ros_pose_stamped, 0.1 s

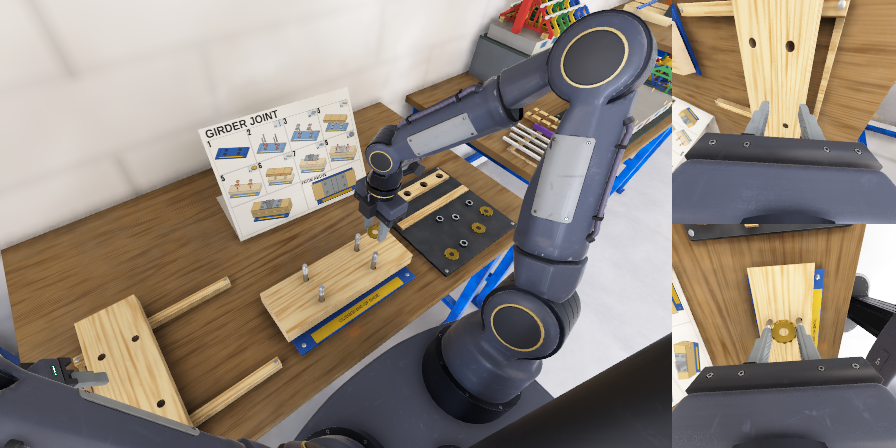R 393 -200 145, 0 -1 -100, -100 -2 0, 36. L 430 408 98, 12 -42 -90, 5 91 -42, 42. Base. Camera 43 192 760, 51 -41 -76, -59 -80 3
right_pose: {position: {x: 0.3926, y: -0.2004, z: 0.1447}, orientation: {x: 0.714, y: -0.701, z: 0.002, w: 0.003}}
right_gripper: {position: 0.0358}
left_pose: {position: {x: 0.4303, y: 0.4077, z: 0.0980}, orientation: {x: 0.013, y: 0.974, z: -0.215, w: 0.063}}
left_gripper: {position: 0.0420}
base: {forward: 0.0000, left: 0.0000, turn_left: 0.000}

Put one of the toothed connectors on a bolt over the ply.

right_pose: {position: {x: 0.3861, y: -0.1366, z: 0.1452}, orientation: {x: 0.714, y: -0.700, z: 0.000, w: 0.000}}
right_gripper: {position: 0.0003}
left_gripper: {position: 0.0419}
